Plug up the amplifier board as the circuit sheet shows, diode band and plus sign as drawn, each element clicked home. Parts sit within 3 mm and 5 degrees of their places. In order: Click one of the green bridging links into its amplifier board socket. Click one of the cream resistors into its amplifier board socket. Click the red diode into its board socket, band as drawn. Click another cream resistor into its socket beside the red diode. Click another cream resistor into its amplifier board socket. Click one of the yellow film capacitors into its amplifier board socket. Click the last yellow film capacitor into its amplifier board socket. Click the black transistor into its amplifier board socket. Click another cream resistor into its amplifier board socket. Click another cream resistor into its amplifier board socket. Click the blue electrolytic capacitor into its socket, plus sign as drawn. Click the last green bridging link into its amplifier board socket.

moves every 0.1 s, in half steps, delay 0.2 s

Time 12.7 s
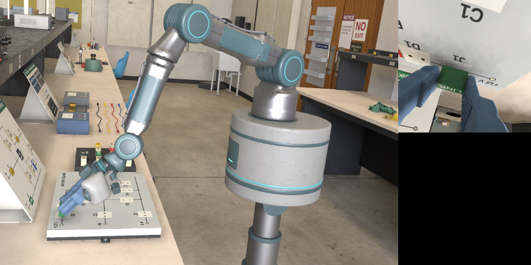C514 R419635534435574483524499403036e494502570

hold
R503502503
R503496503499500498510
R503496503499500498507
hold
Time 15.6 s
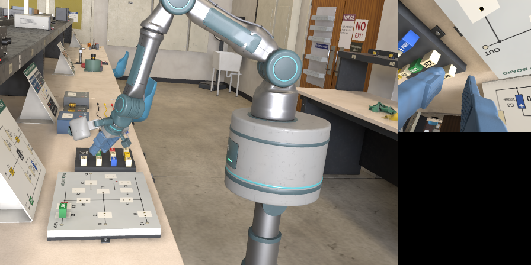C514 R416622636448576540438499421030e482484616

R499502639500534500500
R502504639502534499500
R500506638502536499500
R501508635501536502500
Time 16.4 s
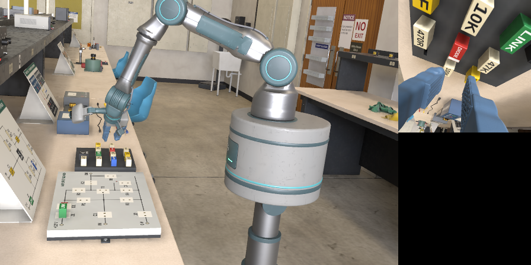C514 R415626694476577559407500462030e478494647

R502508522
R501500504
hold
R503496497500500500500
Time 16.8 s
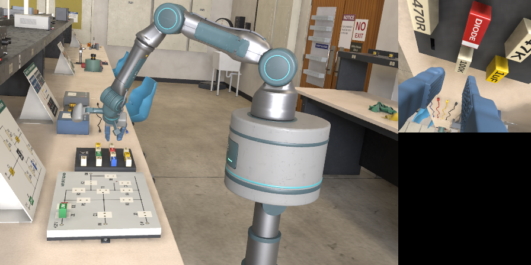C514 R415629707485577562403500476030e477500654

hold
R502498499
hold
R502500493
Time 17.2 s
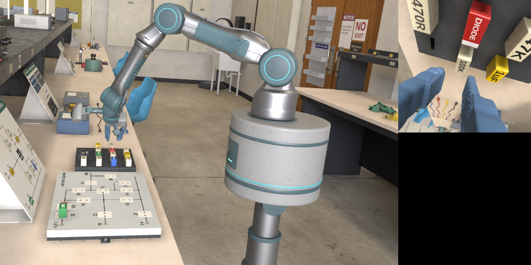C514 R415629707485577562403500476030e477500654

R501504489503502500500
R501510489
R502514493
R504522499
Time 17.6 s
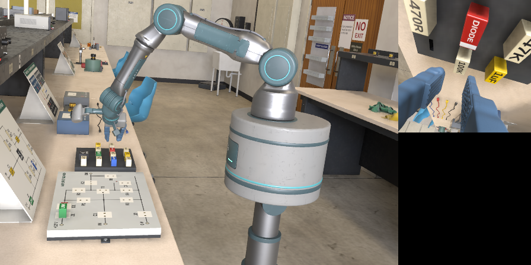C514 R415630706485577563403500476030e477501653

R506528501
R508526501
R507518499
R507510499
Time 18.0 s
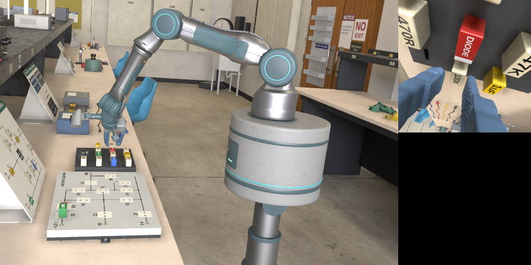C514 R415635705485576563403500477030e475506653

hold
hold
hold
R502496499500500500470
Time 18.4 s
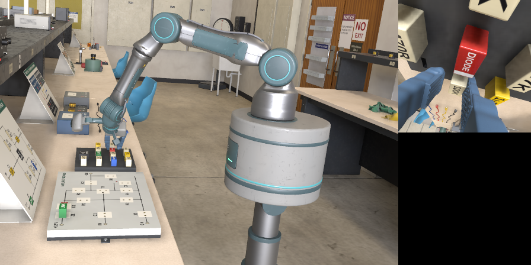C514 R416638705485576563403500477030e475508653

hold
hold
hold
hold
hold
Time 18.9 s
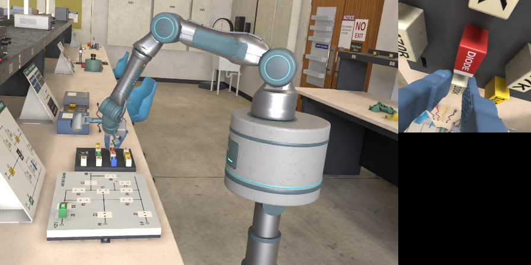C514 R416638705485576563403500477019e475508653

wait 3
R503496497
R505496493
hold
hold
R505496496
R505480496
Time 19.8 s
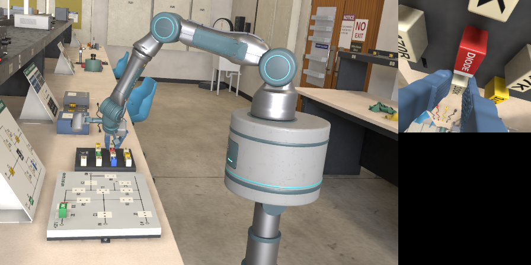C514 R416638705485576563403500477018e475508653

R505462496
R503442495
R504434492500496500500
R508440475500482500500
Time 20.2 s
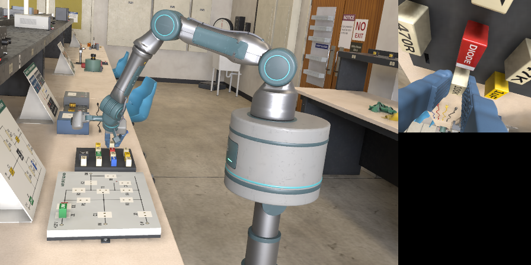C514 R416635705485576563403500477019e476505653

R511454451500468500500
R517466423500456500500
R521476404500450500500
R525484393500446500500
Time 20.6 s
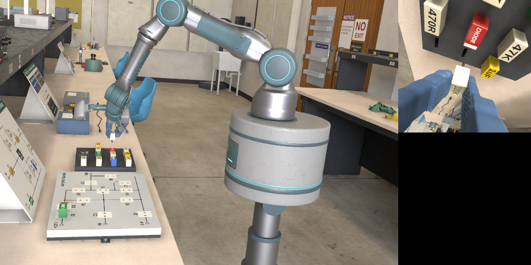C514 R417623700477576561407500464018e479492650

R527490392499446498500
R527492392497446500500
R526494390497446500500
R527498389499446498500
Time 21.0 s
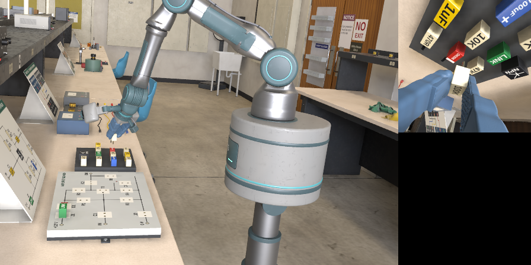C514 R421620678455576548427500431018e483481643

R527500389500446500500
R527502392498444501500
R527504392497444500500
R527508394497444500500
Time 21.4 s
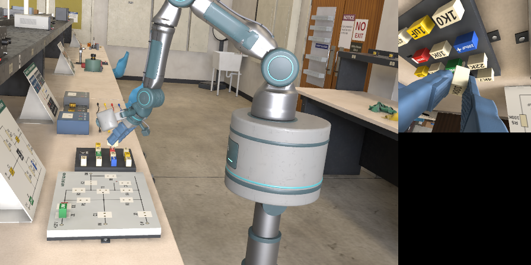C514 R427619655441576527459500409018e485477637

R526510397498446501500
R524518407498448501500
R521524420497450500500
R515532449497464500500
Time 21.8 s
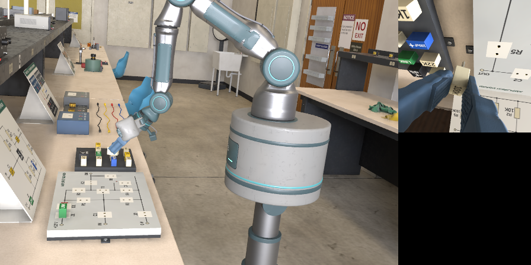C514 R432621633435576501498500400018e485477632

R505532478498482501500
R501520494500494500500
R500506500500498500500
R503498500
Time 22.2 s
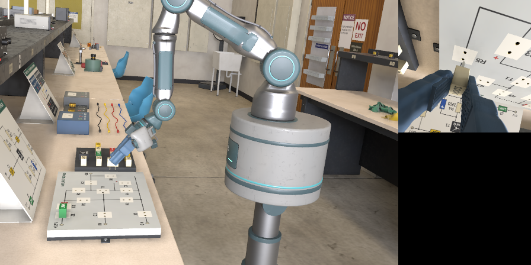C514 R435627621437576484524499403018e481483632

hold
hold
hold
R500498500
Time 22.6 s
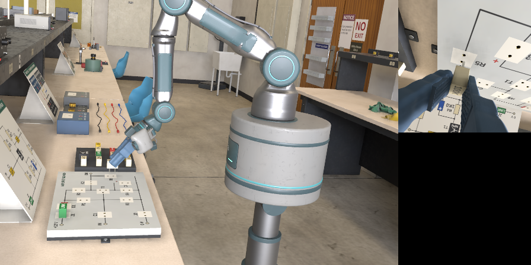C514 R435628621438576483525499403018e481484632

hold
R501498502
hold
hold
R502498499
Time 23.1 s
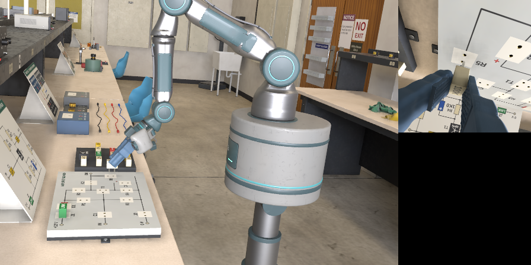C514 R435628621438576483525499403018e481484632

R500504500
R500514500498502501500
R498520501
R500520500498500501500
R502518499
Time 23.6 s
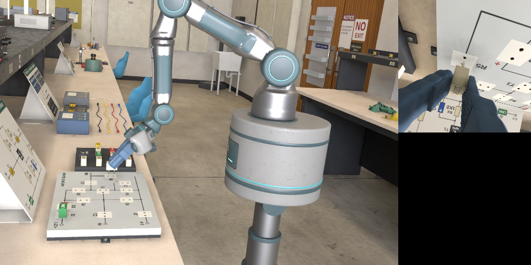C514 R435631621437576483524498403018e480486633

R502520499
R504522499
R503524500
R503520500
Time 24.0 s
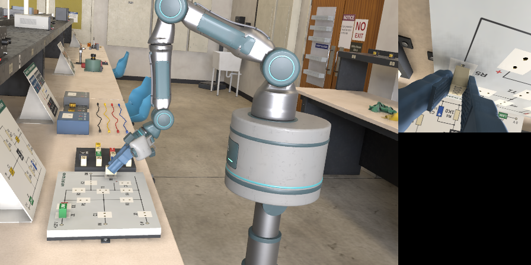C514 R434635621437575482525498403018e478491633

R503518500
hold
hold
R503504500
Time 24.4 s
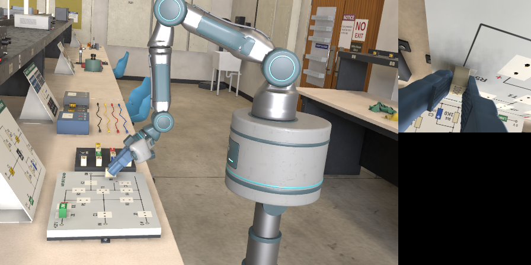C514 R434636621436575482525498403018e477493633

R503498500499502498511
hold
R503496500
hold
R503494500
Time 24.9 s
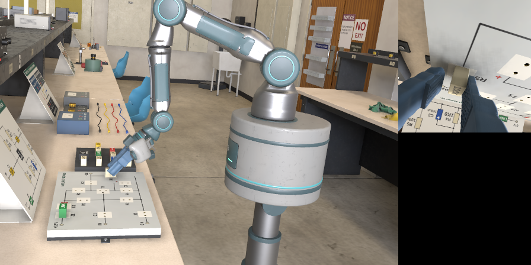C514 R434636621437576482525498403030e477493633

R504478499
R505460496
R502444496
R500440503
R494450531
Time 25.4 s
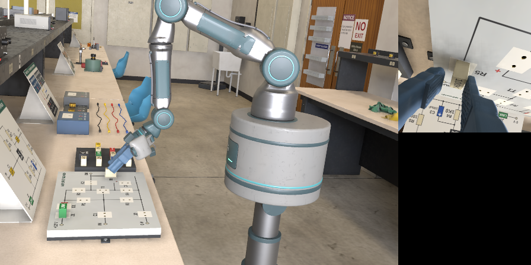C514 R434632621437575482524498403030e478489633

R491470565500500500514
R484484599
R478492620501500502500
R477496629
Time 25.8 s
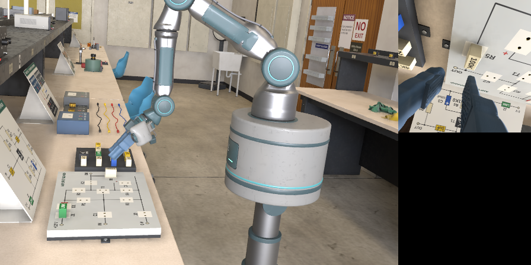C514 R434623625437576483524498403030e484480638

R478500630
R480504632
R478508630503502500500
R480512616
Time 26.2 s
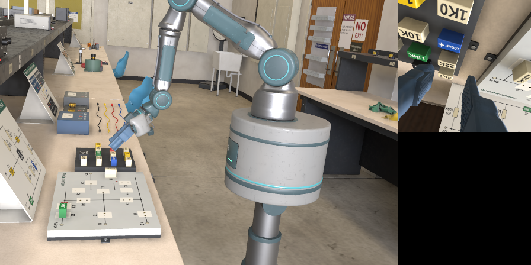C514 R429622650436575482525498403044e488481659

R483518598
R488524570503502503500
R495524544
R498514517
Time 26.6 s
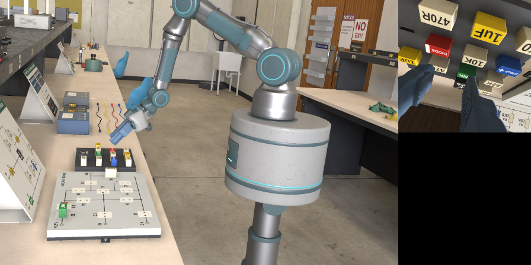C514 R423626679436575483525499403044e492487675

R501502504
hold
hold
hold
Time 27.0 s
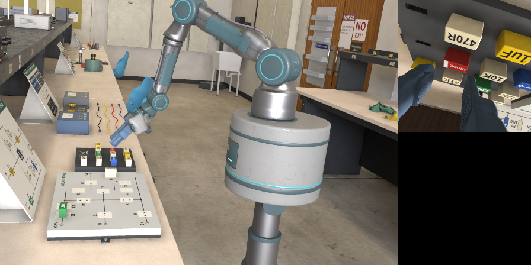C514 R422629685435575484524500403044e492491679

hold
R502496496
hold
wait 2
R504506499
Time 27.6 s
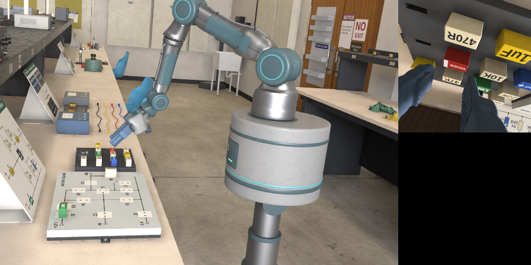C514 R422629685435575484524500403044e492491679

R506518498498500501500
R504528499
R503532500
R503528500
R501520502
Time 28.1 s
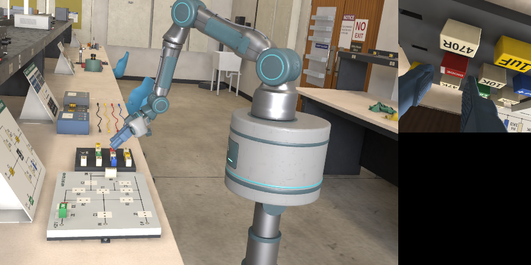C514 R422633685435574484524499403044e491495680

R503508500
R503502500
hold
hold
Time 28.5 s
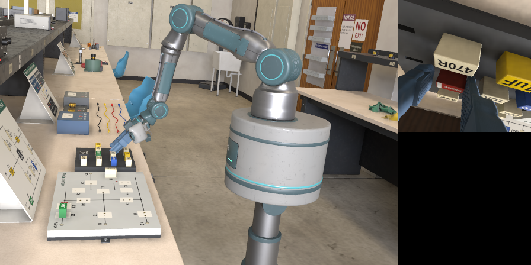C514 R422638685435574484524499403044e489499681

hold
R503496497500500500460
R503496497500500500460
R503496497500500500460
R502498499500500500463
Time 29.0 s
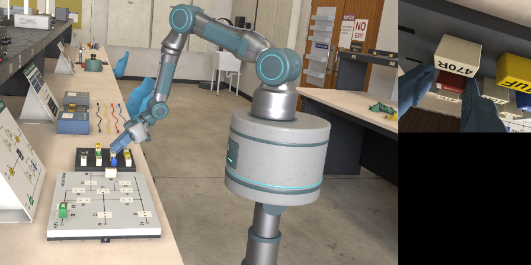C514 R422638685435574484524499403043e489500681

hold
hold
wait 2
R503480497
R503460497
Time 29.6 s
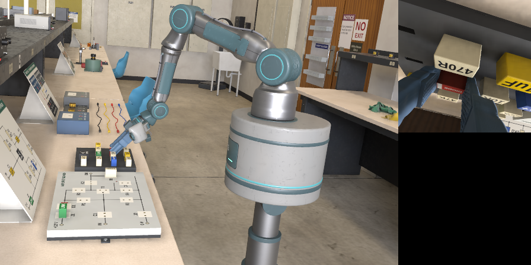C514 R422638685435574483524499403036e489500681

R503442497
R502436493
R500444466
R497458434
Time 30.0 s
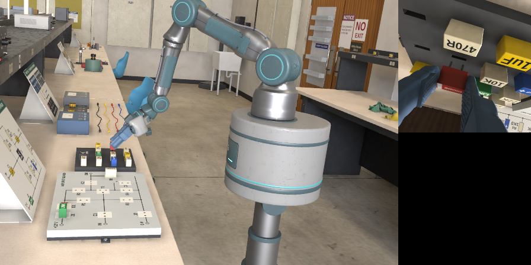C514 R423630685435574484523499403036e491493680

R495470400
R493478376
R494484365
R496486360500498500500
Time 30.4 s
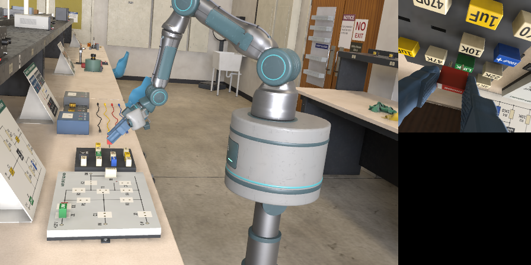C514 R422622673435574484523499403036e491484671

R496488360
R496492360
R494494362
R494494362
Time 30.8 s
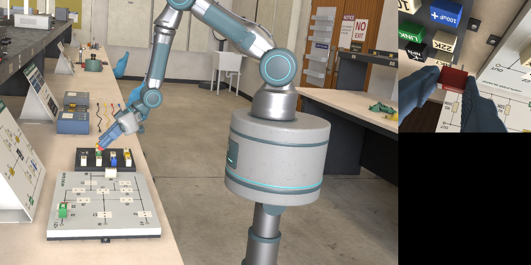C514 R420620644436575484524500403036e486479650

R496496360
R496498360
R494500362
R494500362
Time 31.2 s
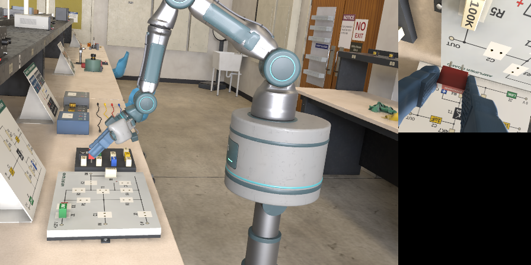C514 R418619611436575484524500403036e484479627

R494502362
R494502362
R495506363
R495508366500498500500
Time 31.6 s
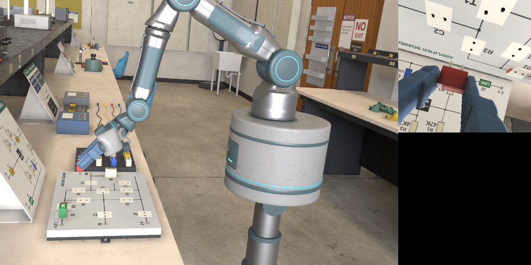C514 R416620582436575484523500403036e486481604

R495514382
R495518400
R498526439
R500528472
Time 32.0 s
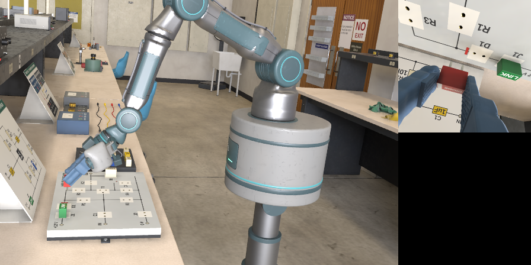C514 R415623554436575485524500403036e490487586

R502518493
hold
hold
hold
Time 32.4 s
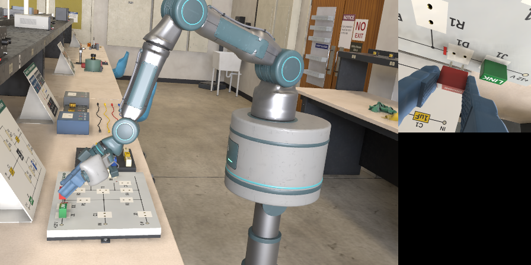C514 R415629548436575484524500403036e490494580

hold
R500498503
R503500503
R505506506
R507510505
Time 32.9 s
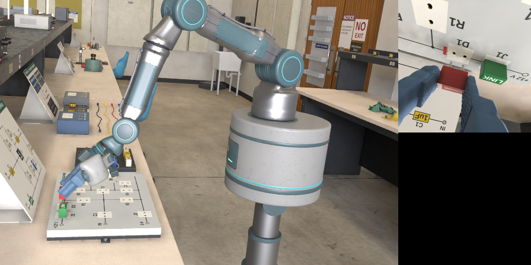C514 R415629548436575484524500403036e490494580

R504510505498502501500
R503510503
R501514502500500500500
R501518502
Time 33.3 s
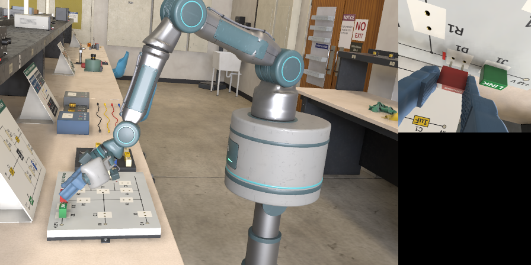C514 R415631548435575484523500403036e490495579

R503520503
R503528503
R500528503
R500520503
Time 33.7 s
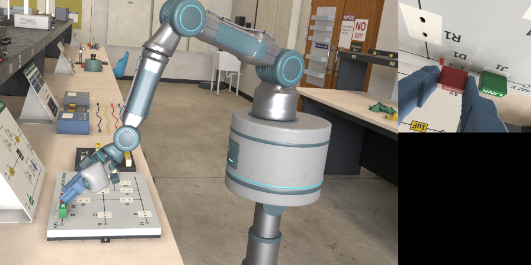C514 R415634548435574484524500403036e489498579

R500518503
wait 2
R500504503
R500498503499500498510
R500498503499500498507
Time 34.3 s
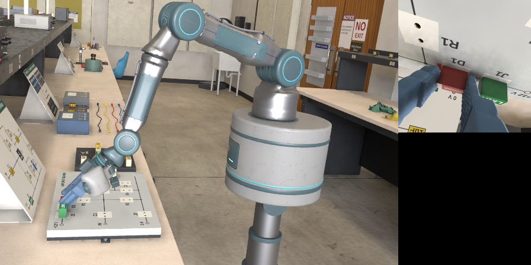C514 R415636548435574484524500403036e488501578

hold
hold
R501494504
R504478502
